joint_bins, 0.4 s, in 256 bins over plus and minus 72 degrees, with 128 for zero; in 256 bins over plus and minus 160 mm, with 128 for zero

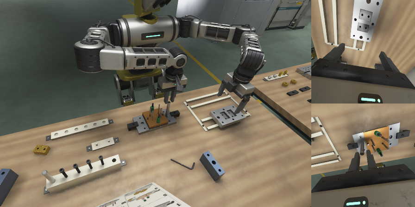R joints 102 21 -97 107 -81 84 -93, 375 -26 132, 0 0 -100, -3 -100 0, 21. L joints 97 40 -91 87 95 -94 -45, 500 200 158, 0 0 -100, 100 -3 0, 104. Torso joints 409. Base. Camera 813 -338 627, -62 35 -70, 42 90 8

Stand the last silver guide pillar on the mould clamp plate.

133 151 129 132 132 135 121 60 128 128 128 128 128 128 128 241 127 128 128 128
